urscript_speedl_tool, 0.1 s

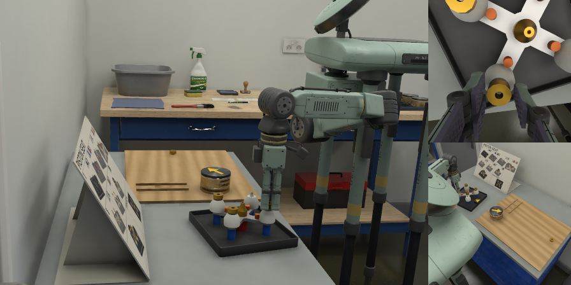R 160 460 1221, 0 100 0, -2 0 100, 31. Base. Camera 1415, 1 25 97, 100 -5 0

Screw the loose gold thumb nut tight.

speedl(in_tool([0.005, 0.001, 0.002, 0.00, -0.01, -2.02]), a=5)
rq_move(190)
set_base([0.000, 0.000, 0.00])
